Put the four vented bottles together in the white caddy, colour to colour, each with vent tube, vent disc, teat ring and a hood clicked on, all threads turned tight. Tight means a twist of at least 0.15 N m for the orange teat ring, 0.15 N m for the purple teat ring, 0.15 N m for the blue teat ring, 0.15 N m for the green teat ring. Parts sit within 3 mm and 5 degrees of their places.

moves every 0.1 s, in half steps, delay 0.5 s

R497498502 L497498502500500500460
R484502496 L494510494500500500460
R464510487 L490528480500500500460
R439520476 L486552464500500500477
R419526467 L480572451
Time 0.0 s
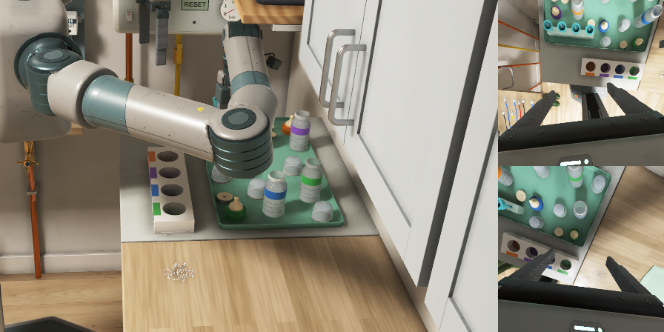C530 R504719625500600500539500408128e504665541 L451693697500600500539500408128e443640780

R417528466 L478588441
R433522475 L474598434e561548438
R458512485 L478584443
L485556463
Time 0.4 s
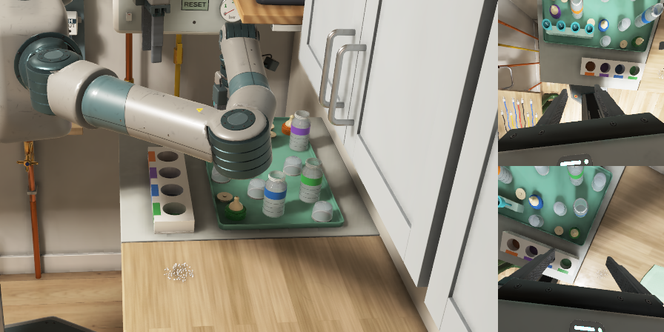C530 R501720624500600500539500408128e504665541 L450695695500600500539500408065e444640779

hold
hold
L495502499
hold
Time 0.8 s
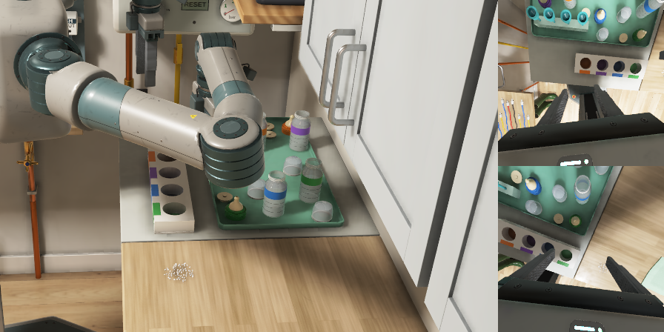C530 R489725619500600500539500408128e501667536 L447710685500600501539501408065e454647769

hold
hold
L497498502
R497496502 L495498503
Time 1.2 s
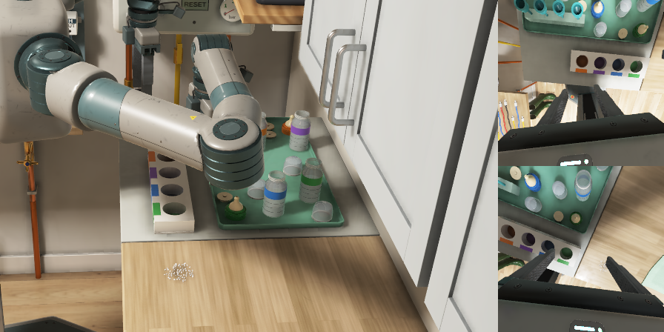C530 R489725619500600500539500408128e501667536 L447714683500600500539500408065e456649767

hold
hold
L496498500
hold
hold
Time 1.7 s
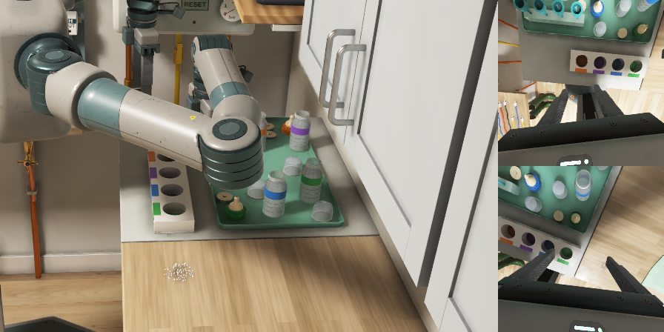C530 R489725618500600500539500408128e501667536 L446714683500600500539500408065e456649766

L492522486
L489546469499500498500
L485566455
L485570451
L487554463
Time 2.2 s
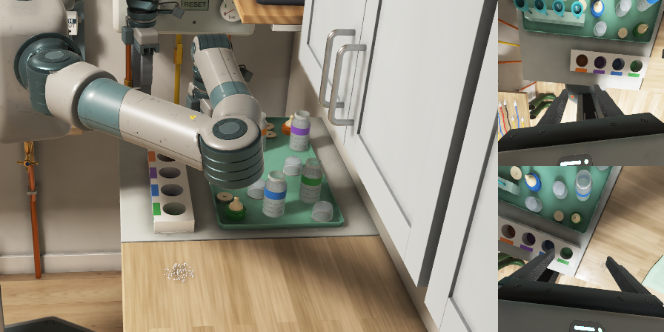C530 R489724619500600500539500408128e501667536 L446714683500600500539500408065e456649767

L489532478
hold
hold
hold
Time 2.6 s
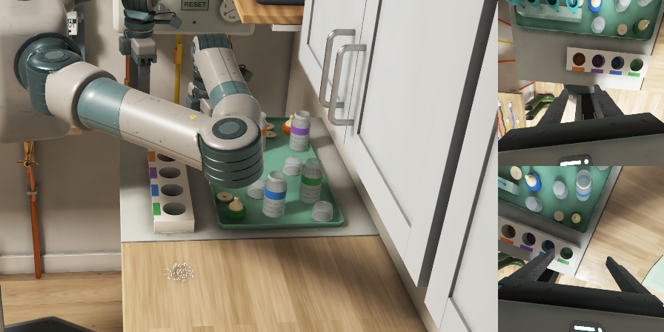C530 R489724619500600500539500408128e501667536 L445722678500600500539500408065e461654760

hold
B500499499
B497495492
B493488479
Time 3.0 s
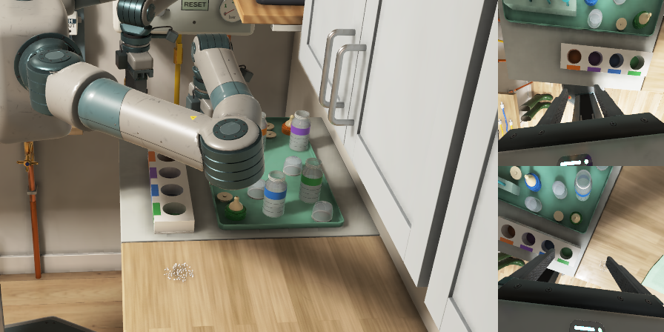C530 R489724619500600500539500408128e501667536 L444726675500600500539500408065e463657757

B487479464
R495498491 B482470450
B478462438
B475458429
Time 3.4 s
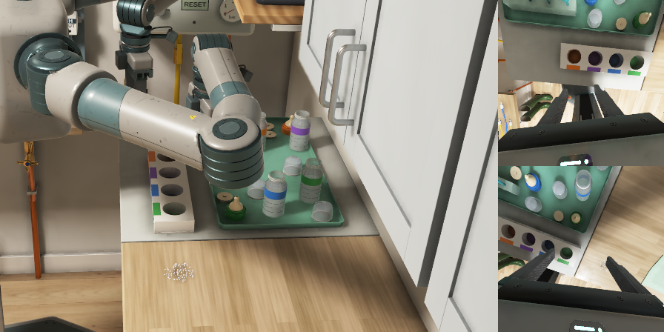C530 R488724618500600500538500407128e500667534 L444726674500600499538499408065e464658755

L498498497502500499500 B473456424
B472455423
B473456425
B474460431
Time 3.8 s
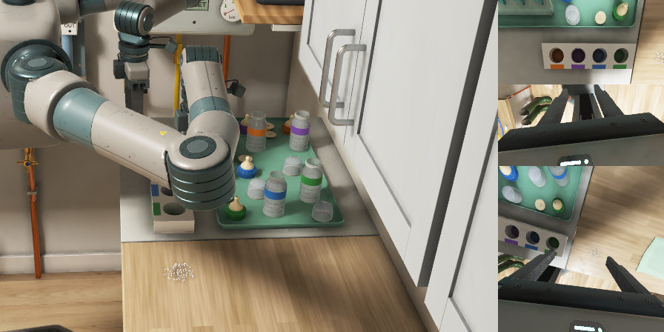C530 R481724590500600500525500403128e482667506 L445726652500600499526499403065e476657730

B478466439
B483472451
B489480465
B494489482
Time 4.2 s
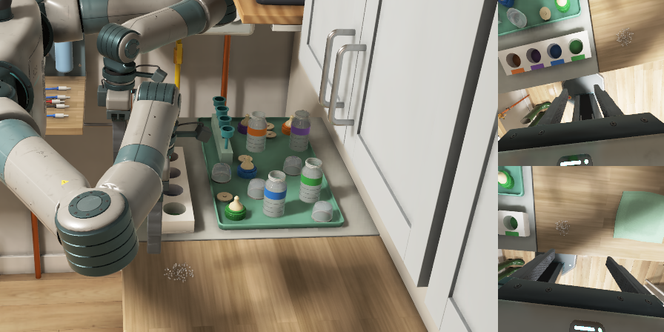C530 R465725552500600500507500400128e455667474 L441726619500600500507500400065e485657696

hold
hold
hold
hold
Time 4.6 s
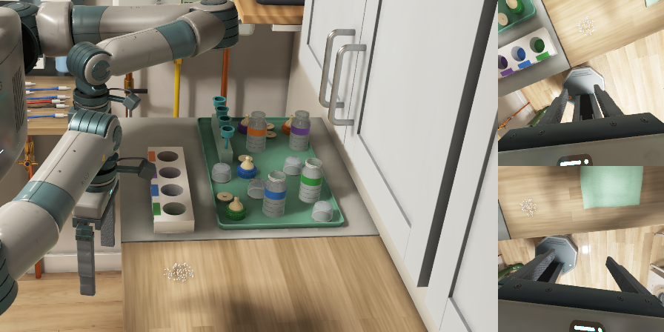C530 R444724521500600501490501401128e416667444 L431726592501600500490500401065e489657656

hold
hold
hold
hold
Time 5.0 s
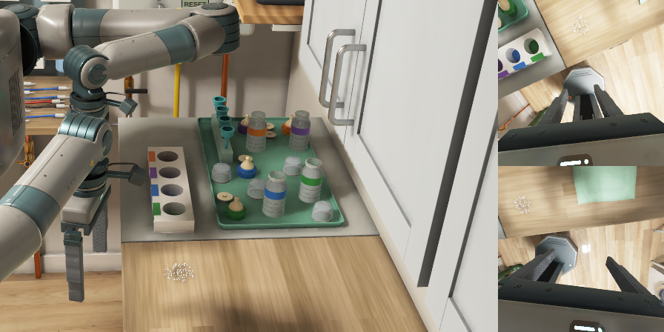C530 R444724521500600500489500401128e414667442 L432726592500600500489500401065e489658654

hold
hold
hold
L502500503
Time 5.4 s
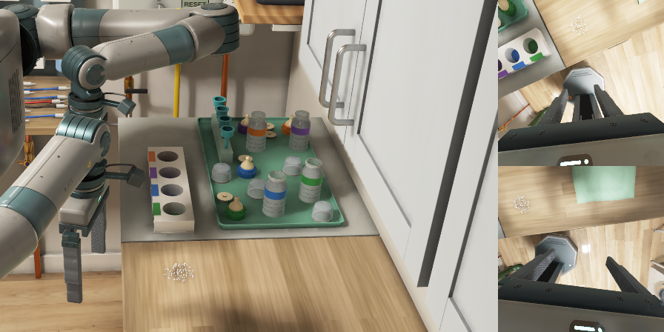C530 R443724520500600500489500401128e413667442 L431726591501600500489500401065e489657653

L523502514
L551504530
L583508548501500502500
L606512560
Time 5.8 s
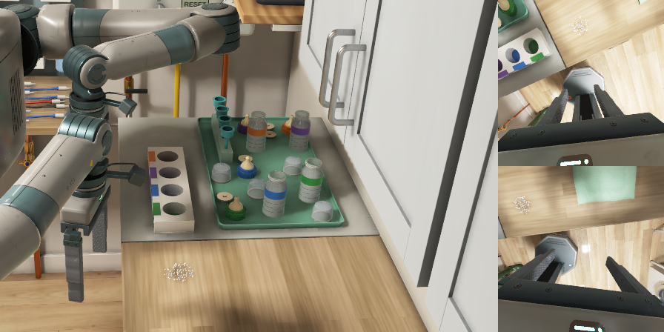C530 R443724520500600500489500401128e414667442 L432726591500600500489500401065e489657653

L624514570
L633516574e477526649
L639516575
L641516576
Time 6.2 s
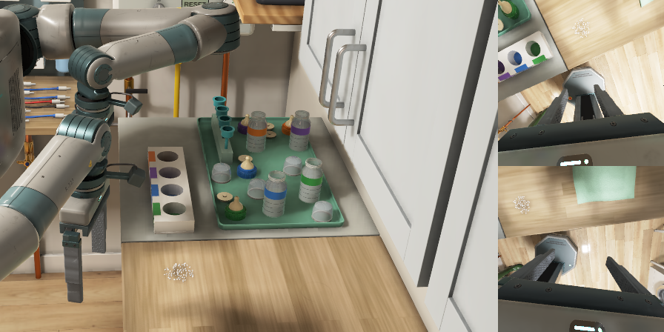C530 R443724520500600500489500401128e414667442 L437727594500600500489500401065e489659661

L642516578
L642516578
L642516578
L642516578
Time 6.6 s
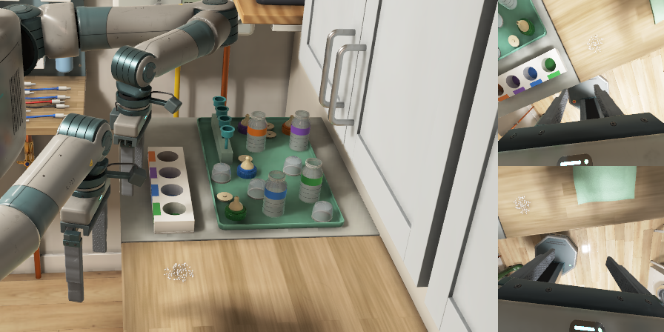C530 R443724520500600500489500401128e413667442 L454729603499600500489500401065e487663678

L642514578
L642514578e479508543
L643514575e483506534
L643516575e488508523
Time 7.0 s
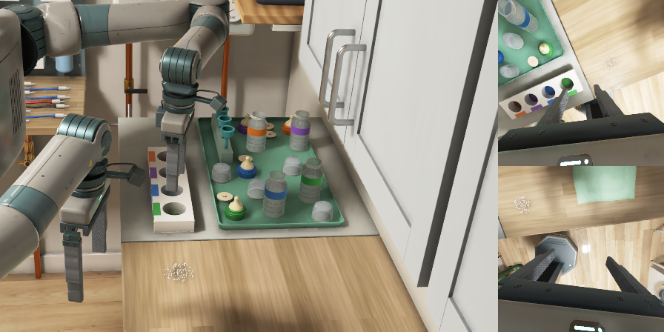C530 R443724520500600500489500401128e413667442 L476731614499600500489500401065e482667697

L639516573e495508510
L634514571
L620512563
L599510552
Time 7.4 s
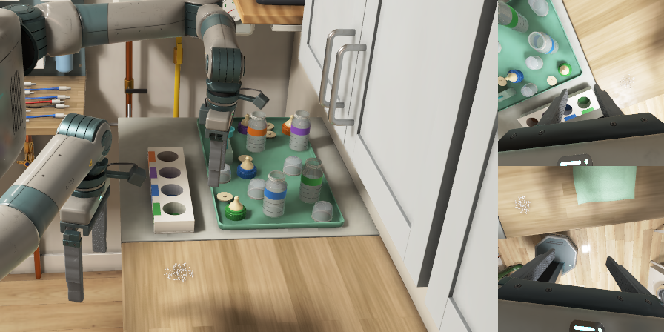C530 R443724520500600500489500401128e413667442 L501734627499600500489500401065e477669708

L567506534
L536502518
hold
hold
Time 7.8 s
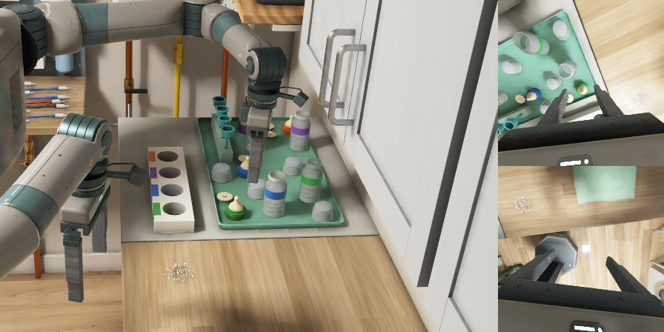C530 R443724520500600500489500401128e413667442 L519736636499600500489500401065e476670710

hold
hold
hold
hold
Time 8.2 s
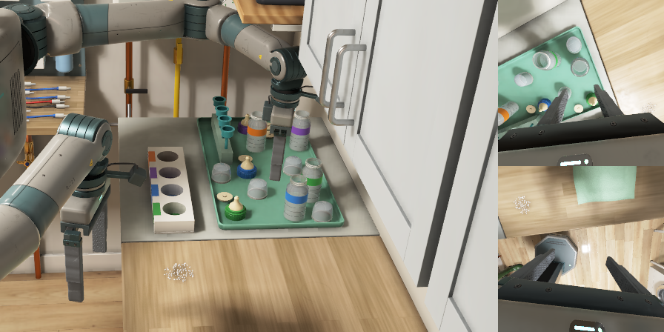C530 R443724520500600500489500401128e413667442 L530738642499600500489500401065e477671709

L529498494
L556498488499500498500
L574504484
L571514483
L551540488
L527566495
L509582499
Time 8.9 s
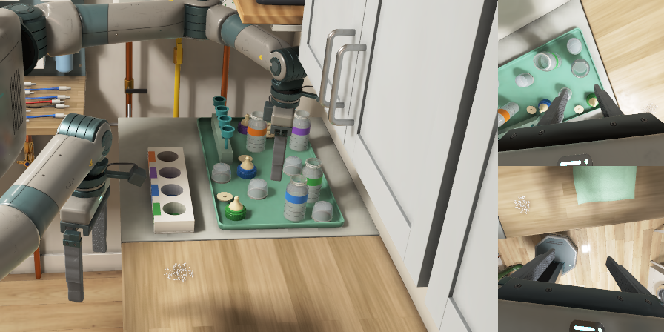C530 R443724520500600500489500401128e413667442 L532738642500600500489500401065e478671706

L501582502
L498558501
hold
hold
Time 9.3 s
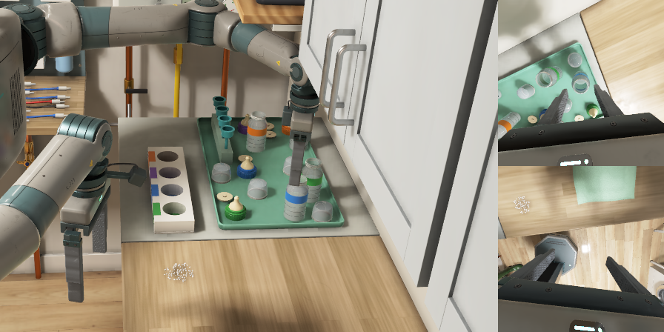C530 R443725520500600500489500401128e413667442 L542740639500600500489500401065e481672700

hold
hold
hold
L498498501500500500480
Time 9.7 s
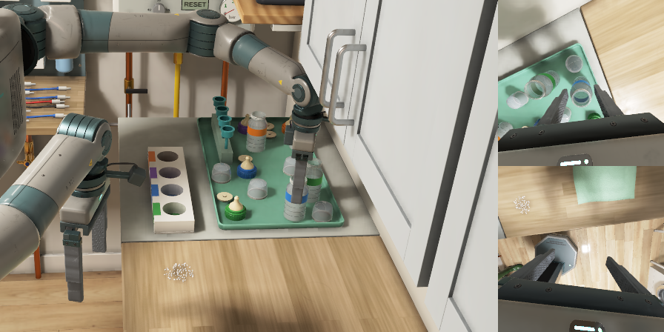C530 R443724520500600500489500401128e413667442 L543752639500600500489500401065e481679698

hold
L498498501
hold
L498494501
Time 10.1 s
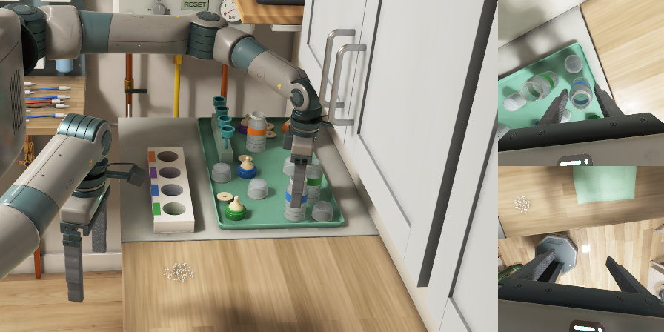C530 R443724520500600500489500401128e413667442 L543753639500600500489500401065e481679698

L494472501500500500492
L488446503
L461428505
L428422508
L393430513
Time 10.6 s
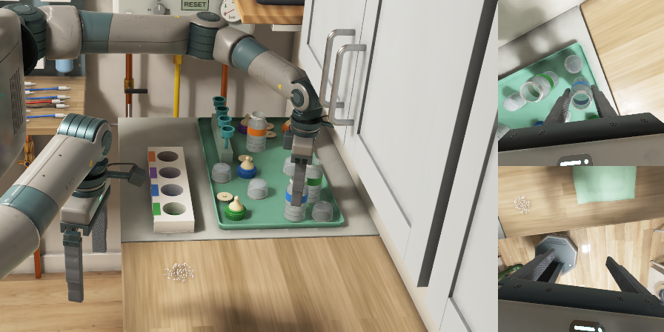C530 R443724520500600500489500401128e413667442 L543753639500600500489500401051e481679698

L368442516e464468575
L353456519
L344468519
L338480518
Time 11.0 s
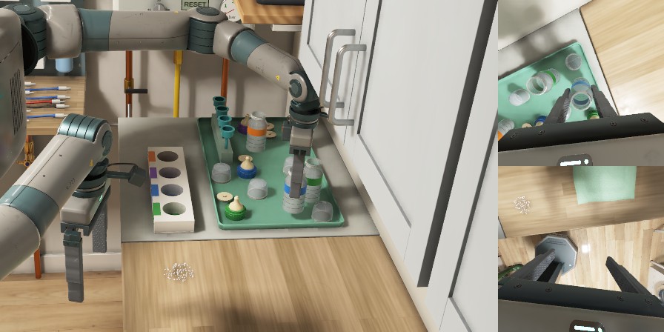C530 R443724520500600500489500401128e413667442 L541746639501600500489500401051e481677700

L338488518
L338500518
L338510518
L343520518e462510549
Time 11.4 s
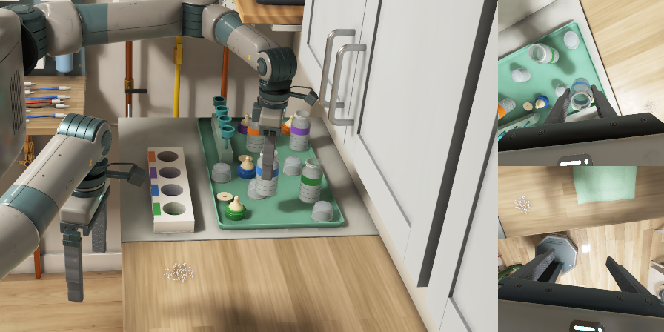C530 R443724520500600500489500401128e413667442 L519737641502600500489500401051e474671714

L351530517e467512538
L368536514
L391538512
L425528508
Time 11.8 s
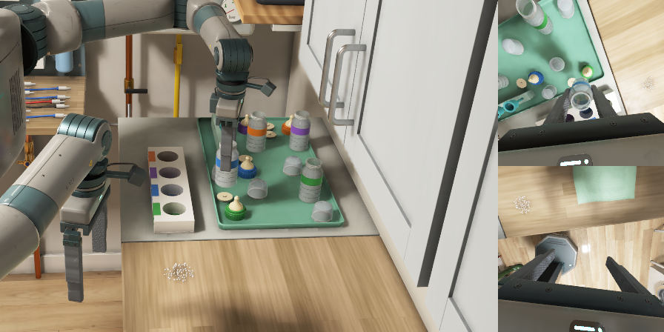C530 R443724520500600500489500401128e413667442 L495736644501600500489500401051e467671725

hold
hold
hold
hold
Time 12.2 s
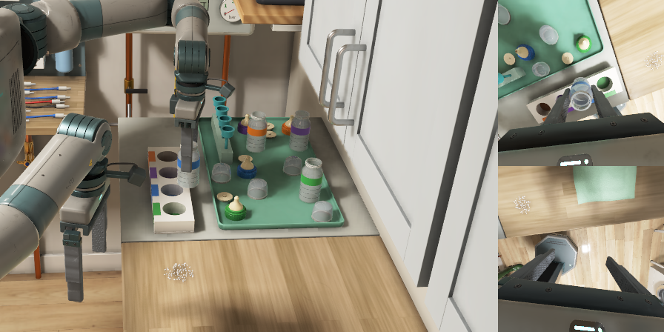C530 R443724520500600500489500401128e413667442 L474741646501600500489500401051e462673730

hold
L496522500
L496542500
L496556500
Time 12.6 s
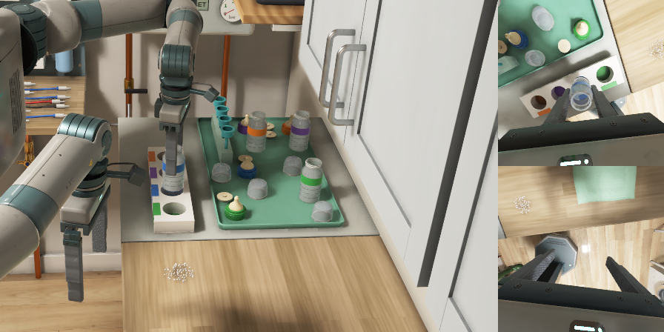C530 R443724520500600500489500401128e413667442 L470743647500600500489500401051e461674731

L498554501
L497538499
hold
L497508499
hold
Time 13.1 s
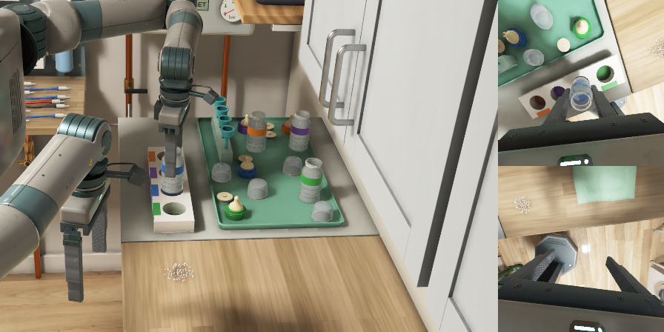C530 R443724520500600500489500401128e413667442 L469747647500600500489500401051e461677731

hold
hold
L498498501500500500514
hold
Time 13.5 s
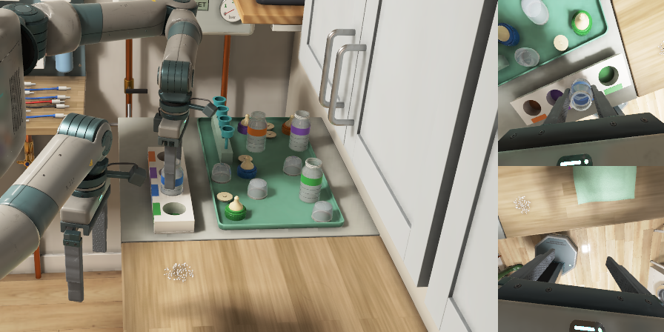C530 R443724520500600500489500401128e413667442 L469753647500600500489500401051e461680731

hold
hold
L498494501
L498472501
L499442503
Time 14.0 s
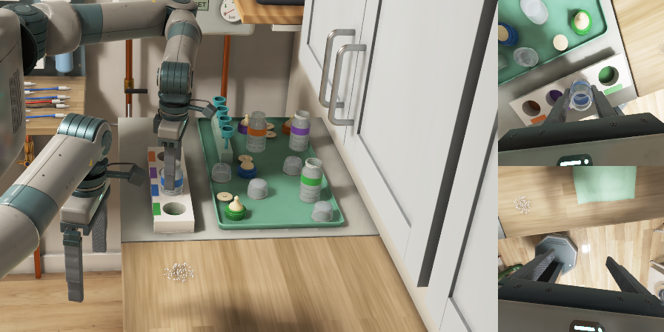C530 R443724520500600500489500401128e413667442 L469753647500600500489500401062e461681731

L504412507500498500500e500444504
L509394515
L524394537500496500500
L540404562500496500500
L558426589500496500500
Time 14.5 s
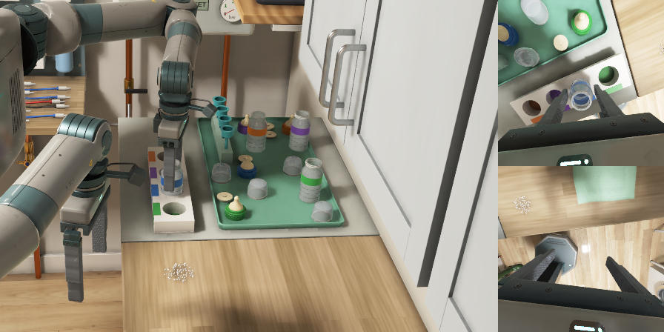C530 R443724520500600500489500401128e413667442 L469751647500600500489500401065e461679731

L573448610500494500500
L580470622e428490559
L587488630500494500500
L587500630500494500500
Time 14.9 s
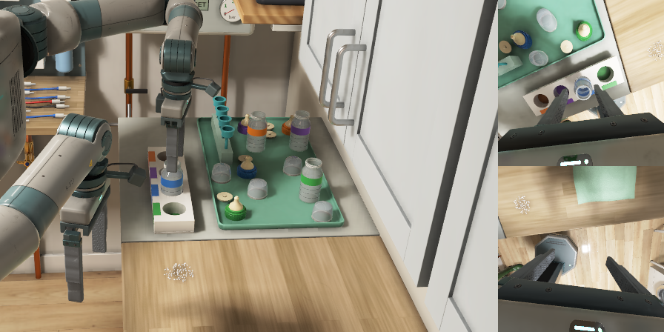C530 R443724520500600500489500401128e413667442 L472737649500600500490500401065e458670735

L588510631502494499500
L588518631502494499500
L588524631503494498500
L587528630502494499500
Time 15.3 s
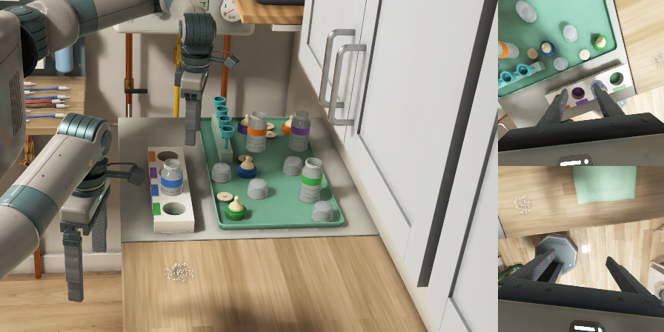C530 R443724520500600500489500401128e413667442 L483729665500600499493499400065e447668744

L589530629
L587530625502494499500e501508502
L582530621e507504496
L572524608502494496500
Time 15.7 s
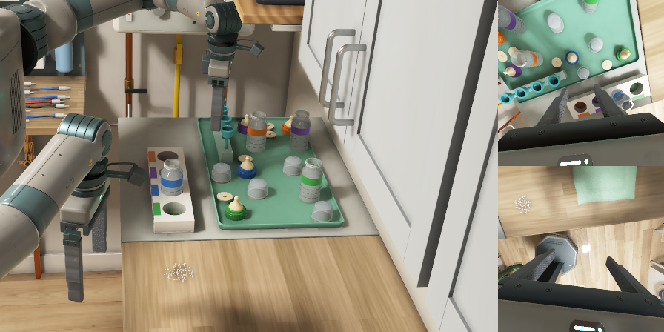C530 R443724520500600500489500401128e413667442 L496730685499600499496499400065e440669749

L561520590
L540512560
L521506532503498498500
L509502511
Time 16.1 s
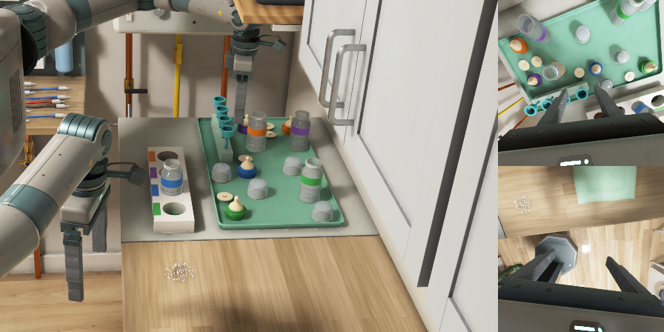C530 R443724521500600500489500401128e413667442 L510734704499600499498499400065e438671750

hold
hold
hold
hold
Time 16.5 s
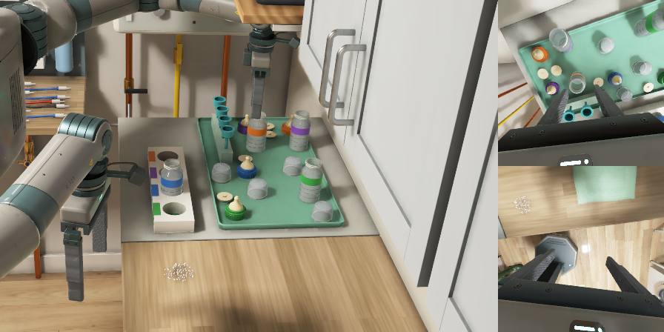C530 R443724521500600500489500401128e413667442 L519738718500600499501499400065e439671749

hold
hold
L498496497
hold
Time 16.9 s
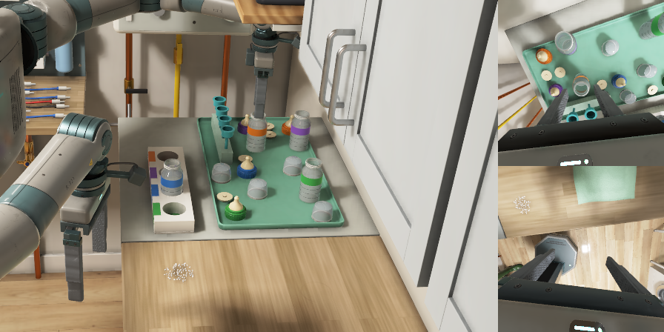C530 R443724521500600500489500401128e413667442 L520738718500600500501500400065e440671749

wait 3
L497532499
L499566498
L499590498
L499590498
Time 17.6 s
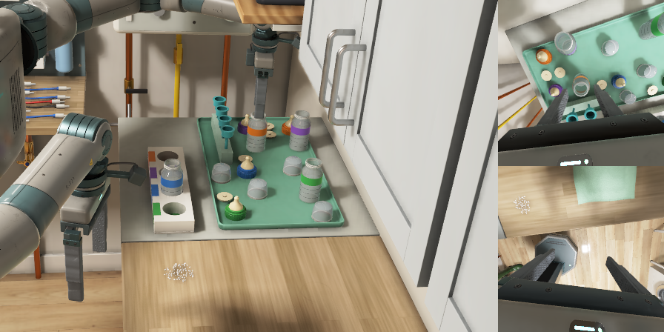C530 R443724521500600500489500401128e413667442 L520738718500600500501500400065e440671749

L497564499
hold
hold
hold
hold
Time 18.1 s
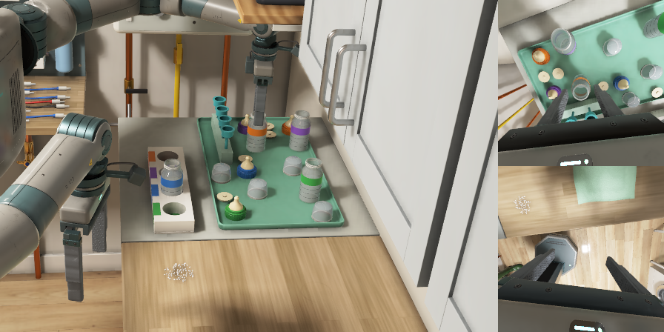C530 R443724521500600500489500401128e413667442 L520745718500600500501500400065e440674749

hold
L498498501500500500480
hold
L497498499
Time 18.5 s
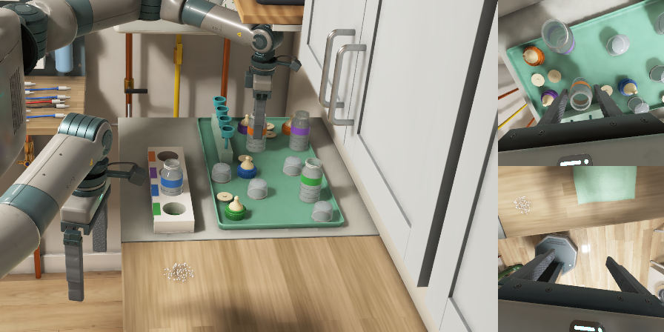C530 R443724521500600500489500401128e413667442 L520753718500600500501500400065e441676748

hold
L497494499500500500493
L497472499500500500504
L496444498
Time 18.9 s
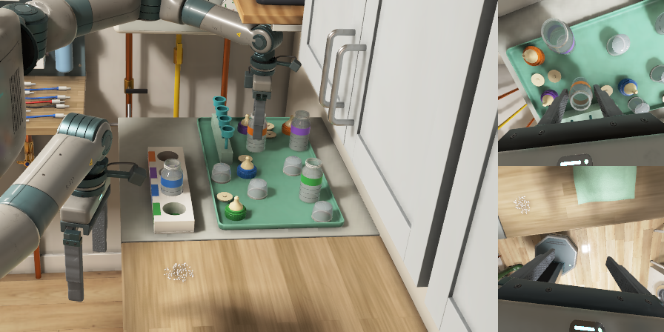C530 R443724521500600500489500401128e413667442 L520753718500600500501500400051e440677748

L489412493
L478390487
L461378477
L443380467
L419400455e465464519
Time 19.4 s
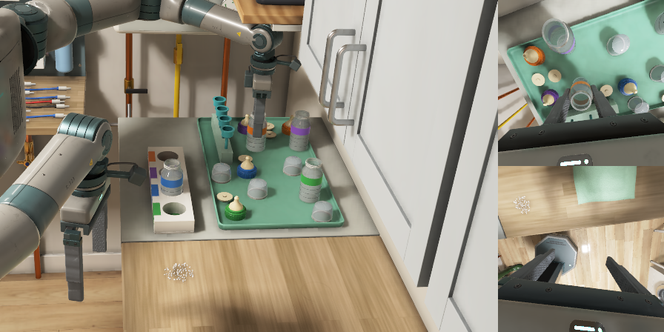C530 R443724521500600500489500401128e413667442 L520751718500600500501500400050e440676749

L400422446
L382454436
L372482430
L370508427
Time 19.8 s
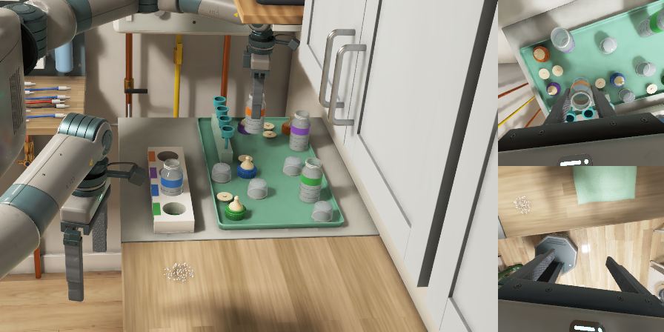C530 R443724521500600500489500401128e413667442 L517736716500600500501500400050e438672750

L370528427
L372544430
L374554431
L381562434
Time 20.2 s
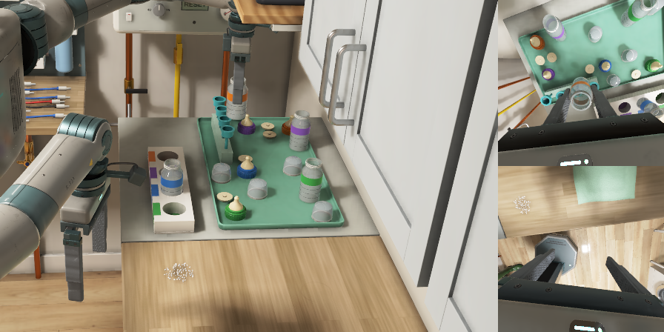C530 R443724521500600500489500401128e413667442 L500725707501600501501501400050e430668755

L390566438
L405566447
L426562458
L449544473
